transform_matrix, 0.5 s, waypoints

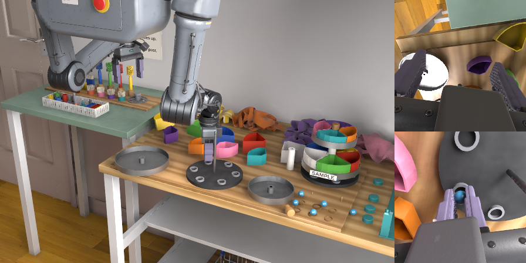R 364 -116 49, 1 0 -100, -86 -50 0, 16. L 439 266 257, 0 0 -100, 95 -32 0, 94. Base. Camera -1008 -799 830, 81 43 -41, 47 -88 1
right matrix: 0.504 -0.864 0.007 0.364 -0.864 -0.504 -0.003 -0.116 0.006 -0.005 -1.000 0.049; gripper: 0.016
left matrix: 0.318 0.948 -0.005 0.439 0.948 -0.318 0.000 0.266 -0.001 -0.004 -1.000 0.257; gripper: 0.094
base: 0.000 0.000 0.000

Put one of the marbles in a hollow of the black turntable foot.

right matrix: 0.510 -0.860 0.007 0.362 -0.860 -0.510 0.004 -0.116 0.000 -0.008 -1.000 0.042; gripper: 0.033
